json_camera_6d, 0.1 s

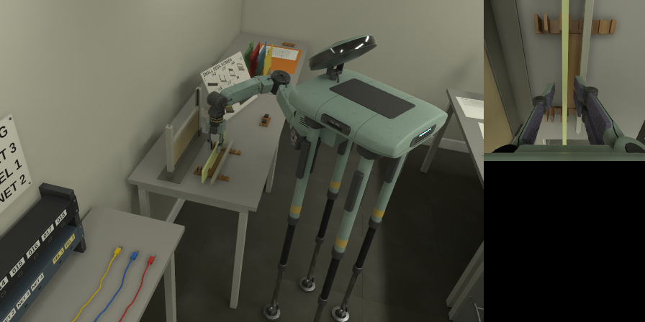R -129 -68 1927, -8 80 59, 97 21 -15, 34. Base. Camera 1188, 8 -80 -59
{"arm": {"position": [-0.129, -0.068, 1.927], "rotation": [0.242, -0.561, 0.791, 0.967, 0.207, -0.149], "gripper": 0.034}, "base": [0.000, 0.000, 0.000]}

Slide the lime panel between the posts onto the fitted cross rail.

{"arm": {"position": [-0.130, -0.047, 1.941], "rotation": [0.241, -0.561, 0.792, 0.967, 0.207, -0.147], "gripper": 0.034}, "base": [0.000, 0.000, 0.000]}
